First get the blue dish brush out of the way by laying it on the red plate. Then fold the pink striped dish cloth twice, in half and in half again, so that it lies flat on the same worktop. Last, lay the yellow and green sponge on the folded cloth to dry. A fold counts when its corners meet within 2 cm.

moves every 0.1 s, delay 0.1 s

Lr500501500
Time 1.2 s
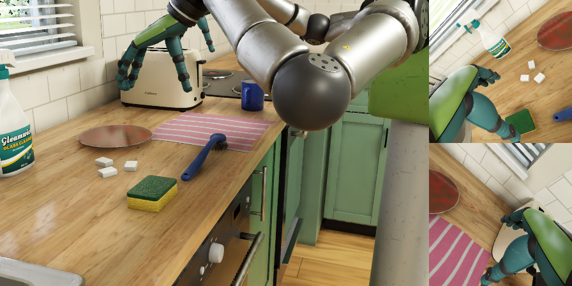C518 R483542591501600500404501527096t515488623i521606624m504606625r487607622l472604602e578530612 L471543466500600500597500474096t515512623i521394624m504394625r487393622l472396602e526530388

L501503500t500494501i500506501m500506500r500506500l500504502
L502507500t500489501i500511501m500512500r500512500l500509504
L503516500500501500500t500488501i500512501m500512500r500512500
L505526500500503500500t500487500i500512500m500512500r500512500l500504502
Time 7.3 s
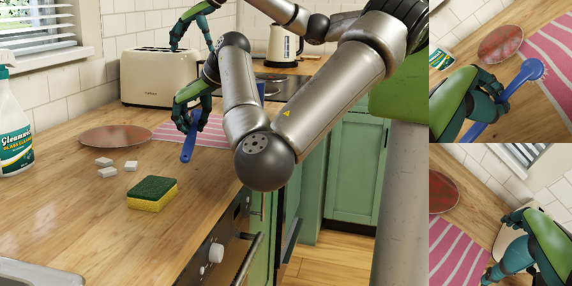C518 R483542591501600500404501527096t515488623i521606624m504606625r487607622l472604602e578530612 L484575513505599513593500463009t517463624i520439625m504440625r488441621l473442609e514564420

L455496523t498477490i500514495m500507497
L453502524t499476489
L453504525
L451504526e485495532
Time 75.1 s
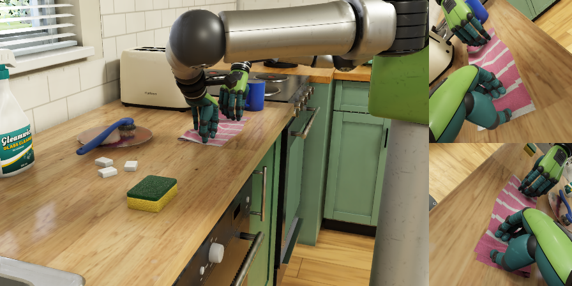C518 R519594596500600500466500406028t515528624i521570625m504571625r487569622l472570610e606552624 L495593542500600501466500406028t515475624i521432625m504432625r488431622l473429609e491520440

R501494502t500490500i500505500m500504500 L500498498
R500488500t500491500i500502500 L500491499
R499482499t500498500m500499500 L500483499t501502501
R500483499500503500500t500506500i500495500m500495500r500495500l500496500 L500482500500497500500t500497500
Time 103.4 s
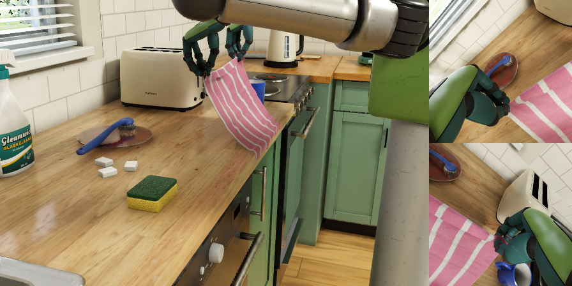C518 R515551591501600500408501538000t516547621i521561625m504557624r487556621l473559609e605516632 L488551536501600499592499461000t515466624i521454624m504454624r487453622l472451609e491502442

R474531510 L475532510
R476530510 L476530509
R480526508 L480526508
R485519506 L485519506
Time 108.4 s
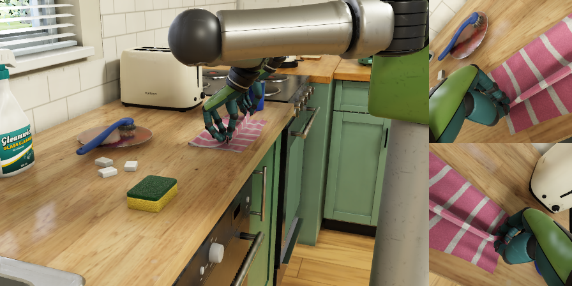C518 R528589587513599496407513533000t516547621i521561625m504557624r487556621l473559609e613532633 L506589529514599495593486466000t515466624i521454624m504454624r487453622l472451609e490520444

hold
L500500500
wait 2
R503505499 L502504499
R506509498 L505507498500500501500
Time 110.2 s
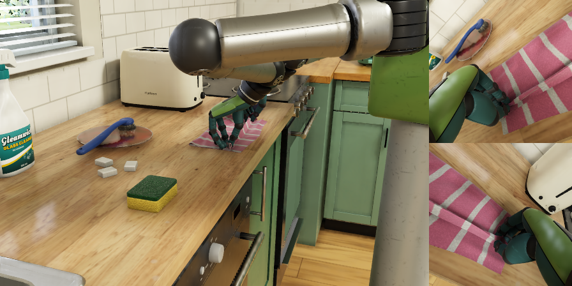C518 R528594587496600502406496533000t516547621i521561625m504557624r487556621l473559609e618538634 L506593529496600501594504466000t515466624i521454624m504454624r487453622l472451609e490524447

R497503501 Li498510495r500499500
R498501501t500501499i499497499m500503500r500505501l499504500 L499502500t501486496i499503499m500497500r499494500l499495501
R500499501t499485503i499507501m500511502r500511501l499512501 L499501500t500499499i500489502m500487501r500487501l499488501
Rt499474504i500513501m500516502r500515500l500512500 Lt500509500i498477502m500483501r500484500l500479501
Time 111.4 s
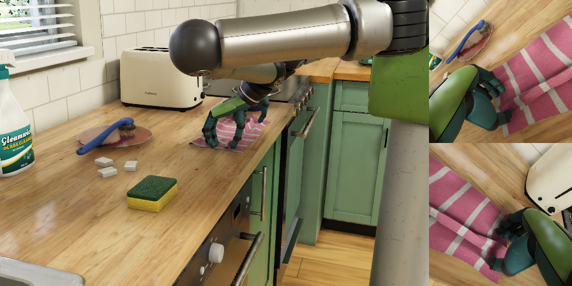C518 R527594587496600502406495533042t515517624i521574625m504575625r487575622l472577609e618538633 L506593529496600501594504466031t515474624i521427625m504430625r487432622l473429609e490524447

Rt501510499i500496499m500498500l500495500 L504503499t502478494i500508498m500505498l500501500
R502503500t501516498i500493499m500497500 L504502499t501486496i500507499m500504499r500501500l500502500
R502503500i500494499m500497499r500498500 L503501499t500498500i500502500r500503500l500503500
R503503499t501507499m500497500r500497500l500497500 L503502499t499506503i500499501m500501501l500503500
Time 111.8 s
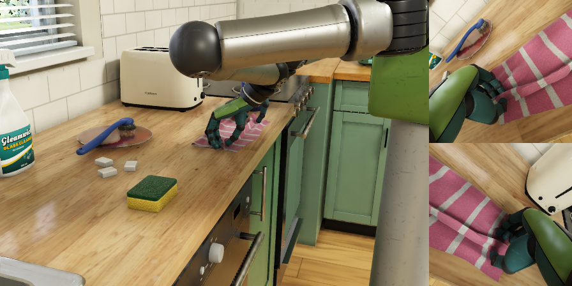C518 R528594587496600502406496533025t515530622i521568624m504572625r487570621l472572609e618538634 L507593528496600502594504466005t517455619i521434624m504435623r487433622l473431609e490525447

R503502499t500500501m500497500r500495500l500496500 L503502499t499508503r500503500l500503500
R503502499t500496502i500500501l500496500 L504503498t499507502i500498500r500502500l500503500
R504503499r500497500l500497500 L504503498t500505502i500499500r500502500
R504504498t500495501m500498500r500498500l500497500 L504503499t500505502i500499501m500500501
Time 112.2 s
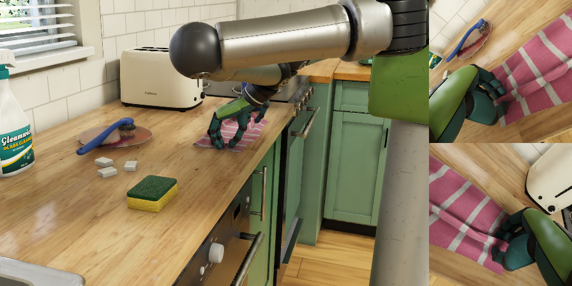C518 R529594586495600502406495533020t516533623i521567625m504570625r487565621l472568609e619538634 L509593528496600502594505466013t516461622i521432624m504435624r487436622l473435609e490525447

R504504498i500499500r500498500l500497500 L504503499t500505502i500499501
R505504498r500498500 L505503498t500506502
R505504499t500494502 L505504498
R505504499 L504504499l500501500
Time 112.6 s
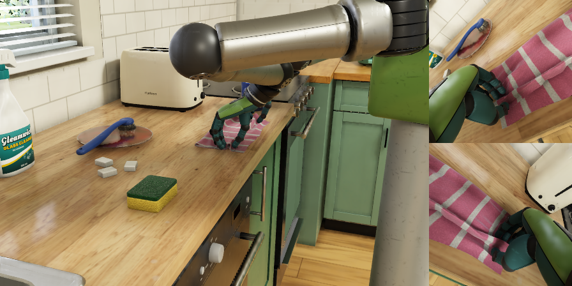C518 R530594586495600502406495533020t516532623i521567625m504569625r487563621l472565609e620538634 L510593527496600502594505466015t516463623i521431625m504434625r487437622l473435609e490526448

R504504499 L503503499
hold
R502504500r500499500l500499500
R502504500 L501503499r500501500
Li500499500
R502503500 L501502499t499505501
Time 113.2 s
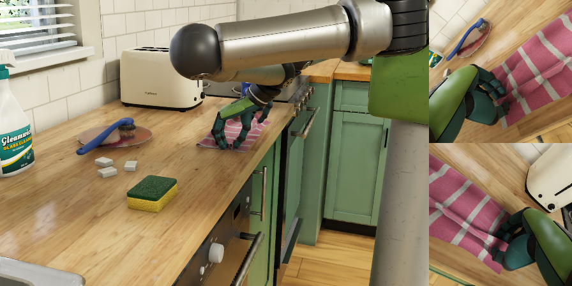C518 R531594585495600502406495533020t516533623i521567625m504568625r487562621l472564609e620538634 L511593527496600502594505466016t516463623i521431625m504434625r487438622l473436609e490526448

R502497500499500499500t499491502i500503501m500502501r500505501l500505501 L501497499499500499500t499509502i500497500m500497501r500495500l499495500
R500491500t499485502i500509501m500508501r500512501l500512501 L499490500t499517502i500493500m500491501r500488500l499487501
R492488502499500499500t499484500i500513500m500511500r500514500l499517500 L493488503499499499500t500519501i500491500m500486500r500487500l499483500
R486490504500500498500t500489500m500509500r500511499l500513499 L488490505499499498500t500515500i500492500r500488500l501487499
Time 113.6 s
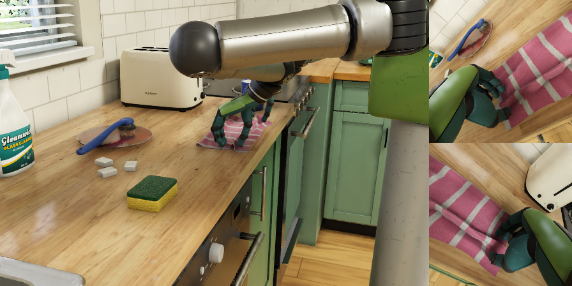C518 R530591586497600501406497533041t515519625i521575626m504575625r487572622l472575610e620537634 L510590527497600500594503466038t515478625i521424625m504426626r487428622l472424610e490524448

R483495505500500498500m500505500r500509499l500508499 L485495507r500492500
R484498504500500498500r500505500 L486498506500500498500
R490502503t500499500 L492502504
R496505501 L497505501
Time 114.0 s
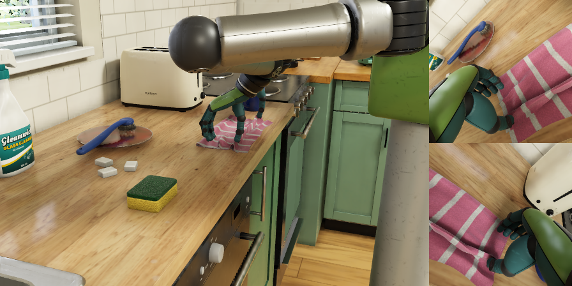C518 R524590588500600501406500534052t515513625i521580625m504580625r487581622l472583609e615536633 L505589530500600500594500467052t515486625i521419625m504420625r487420622l473417609e490523446

R500509500 L500508500e500501502
R500510500 L500510500
R500508500 L500509500
R500506500 L500506500
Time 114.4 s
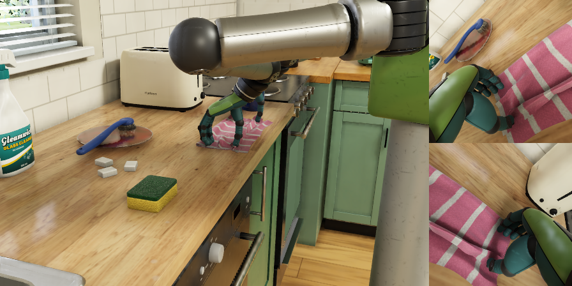C518 R524594588499600501406499534052t515513624i521580625m504580625r487581622l472583609e615538633 L505593530500600500594500467052t515487625i521419625m504420625r487420622l473417609e490524447

L500503500
R501504500
hold
Lt501500500
Rt501497500i500503500m500503500r500503500l500502500 Lt501502500i501499500m501497501r500498500l500498500
R500504500499500499500t501491500i500508500m500510500r500508500l501505500 L500503500499500499500t501508500i501492500m501491501r500492500l500493500
R501503500t501483499i500513500m500518499r500513500l501508499 Lt501516499i501485499m501483500r500487500l500491499
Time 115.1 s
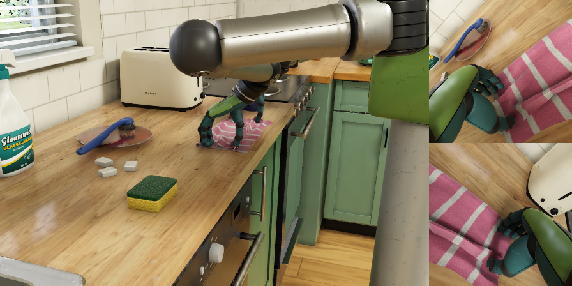C518 R524594588500600500406500534056t515512624i521583625m504583625r487584622l472586609e615538633 L505593530500600500594500467055t515489625i521418625m504419625r487417622l473414609e490524447

Rt501479499i500516500m501521499r500513500l501509498 L501503499t500520499i500480499m500477500r500486500l500491498
R502503500t501482498i500514499m501519499 L502503499t500516498i500483498m500479499l500494498
R503503500t500494500i500509499l499506498 L502502498t500504500i500496500m500485499l499495498
R504503500t499503501m500506500 L503502498t500497501i500504501
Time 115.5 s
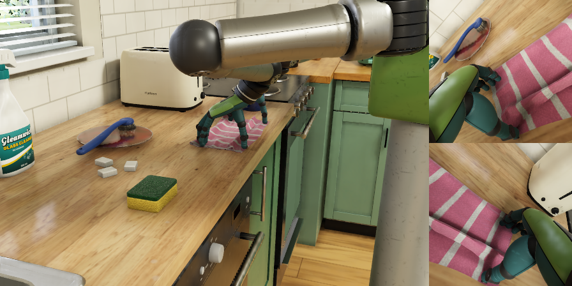C518 R525594587500600500406500534096t516490623i521600625m505604624r487597622l473595607e615538633 L505593530500600499594500467096t515508623i521398624m505396624r487403622l473404607e490524447

R504503500t499507501m500502500 L503502498
R504503500t499510502i500495501m499497501r500498500l500499500 L503503499m499501501
R504503500t500516502i500489502m499491502 L504503499t500497501i499503501m499500501r500501500l500501500
R505503500t500522502i500485502m499488502 L504502498t500489502i499507502m499506502r500502500l500501501
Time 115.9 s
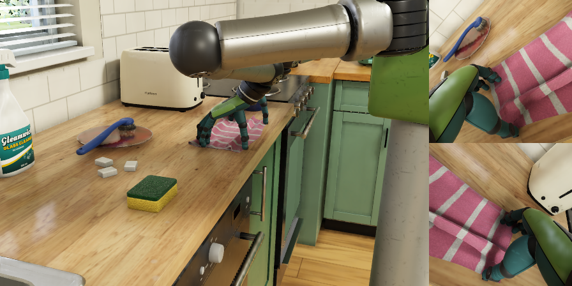C518 R526594587500600500406500534087t515499625i521598625m504604624r487595622l473593608e616538633 L506593529499600500594501467092t515503625i521401625m505392624r487403622l472403606e490525448

R505504500t500520501r500499500 L504503498t500481501i500512502m500510502
R504504499t500514500i500492501m500493501r500498500l499502500 L504503498t500479500i500513501m500511501
R504504500t500505499i500496500m500496500r500496500l499500500 L504503499m500508501
R503504500t500499499i500499499r500495500 L503504499t500490499i500509500m500507501r500503500l500503501
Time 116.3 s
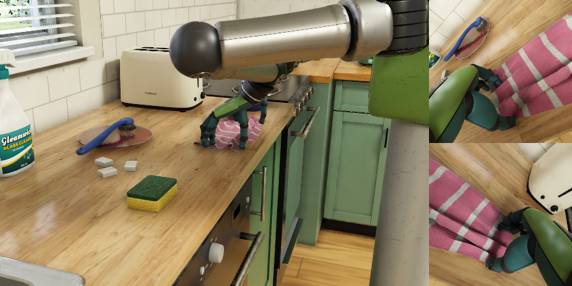C518 R527594587500600500406500533061t516515626i521588627m504595625r487593622l473593608e617538633 L508593529499600500594501467063t515484626i521411626m504401625r487405622l472404607e490525448

R503504500t500496499i500499499m500496500r500494500l500496501 Lt500495498i500508499m500508500r500508500l500507503
Rt499497499i500496499m500494500r500492500l500493501 Lt500498499i500509499m500510500r500511500l500510502
Rt499497499m500494500 Lt500501499m500509500r500510500l500510501
Rr500495500l500496500 Lt500502500i500506500m500508501r500509500l500508500
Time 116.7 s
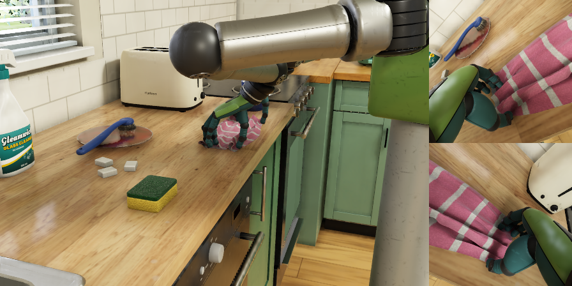C518 R528594587499600500406500534061t515512625i521586625m504592625r487584622l473586609e618538633 L508593529499600500594501467052t515480624i521417625m504409625r487416622l472415609e490525448

Ri500498500m500495500r500497500l500497500 Lt500502500l500505500
Ri500498500r500497500 Lt500503500i500503500r500504500
Rl500498500 Ll500502500
Rr500498500 Li500502500r500502500l500502500
Ri500498500m500497501l500499500
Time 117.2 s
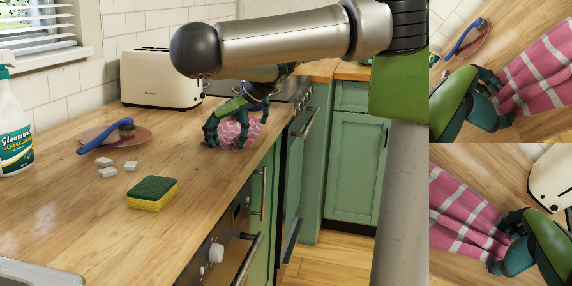C518 R528594587499600500406499533060t515511624i521585625m504589625r487580622l473582609e618538633 L508593529499600500594501467053t515484624i521420626m505412625r487423622l472421609e490525448

R501499500 L501499499t500501500
R501491500 L501492499500501498500i500501500
R498486501t500505500i500496500m500497500r500499500l500499500 L499487500t500503500i500499500m499507500r500496500l500496500
R492486502t501512499i500492500m500496499 L497486501500500499500
R488491503t500504500i500495500m500495500r500497500l500497500 L495491503
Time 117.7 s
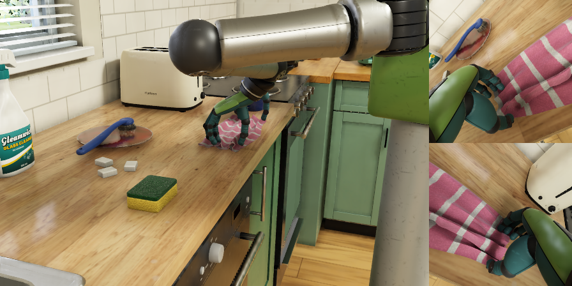C518 R527590587500600500406500534055t515514624i521582625m504585625r487579622l473582609e617536634 L508589529500600500594500466051t515485624i521421626m504417626r487421622l472419609e490523447

R486496503t500501500i500496500m500495500 L494496503m500501500
R490500502m500495500 L496500502
R495501501m500495500 L498501501
R499502500t500507500i500497500m500499500 L500502500
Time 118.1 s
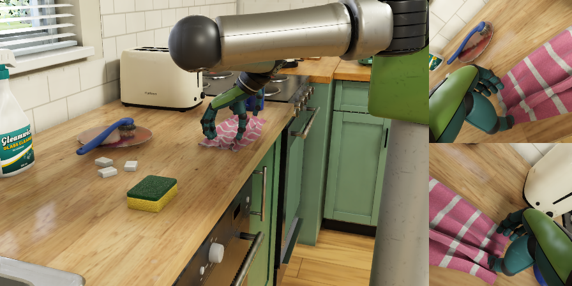C518 R522588588501600500406501534045t515517624i521576625m504579625r487577622l473579609e614536633 L506588530501600500594499466052t515486624i521420626m504420626r487419622l472417609e490522446

R500503500t500500501i500500501m500499500 L500503500
R500505500t500499500i500501500m500499500 L500505500
R500506500 L500506500
R500507500 L500507500
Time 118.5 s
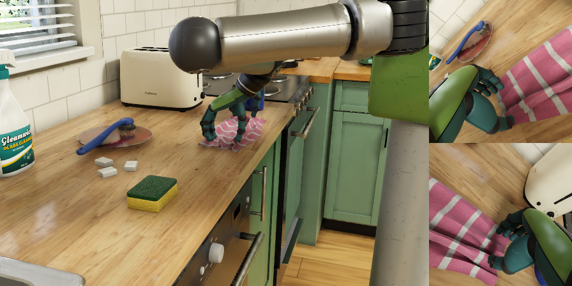C518 R522590588501600499406501534043t515518625i521576626m504577625r487577622l473579609e614537633 L506589530501600500594499466052t515487624i521420626m504420626r487419622l472417609e490524447

R500508500 L500508500
R500508500 L500508500e500501502
R500507500501500500500 L500506500
R500505500 L500504500
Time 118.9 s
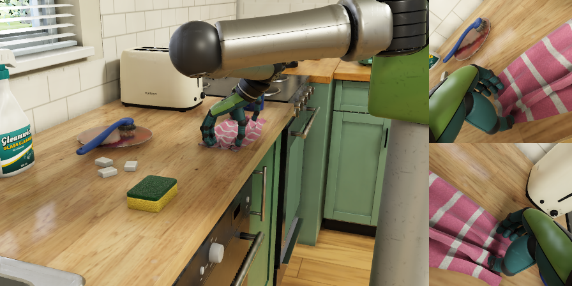C518 R522593588501600500406501534044t515517624i521577625m504576625r487577622l473579609e614539632 L506592530501600500594499466052t515487624i521420626m504420625r487419622l472417609e490524447

hold
hold
R500500500 L500500500500500500500
Lm501499500
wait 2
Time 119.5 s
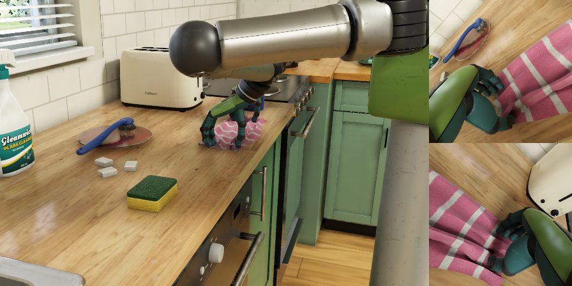C518 R522594588500600500406500534044t515517624i521577625m504576625r487577622l473579609e614539632 L506593530500600500594500466052t515487624i521420626m504420625r487419622l472417609e490525447

R501501500500500501500t500498500i500502500m500502500r500502500l500502500 L501501500500500500500t500502500i500498500m500498500r500498500l500498500
R502502500t500496500i500503500m500503500r500503500l500503500 L501502499500500501500t500503500i500497499m500496500r500497500l500497500
R503502499t500494500i500504500m500505500r500505500l500504500 L503502499t500505501i500495500m500493501r500495500l500495500
R503502499t500494501i500502500m500503500r500502500l500502500 L503502499t500502500m500495501r500498500l500498500
